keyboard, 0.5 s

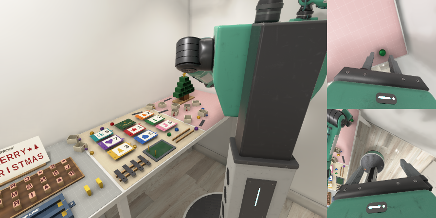R 720 122 1000, 0 100 0, 98 0 -20, 110. L 549 540 1273, -6 98 18, 97 1 23, 44. Base. Camera 1366, -2 43 90, 100 6 0

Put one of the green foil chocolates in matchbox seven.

L> d4 f13 w4
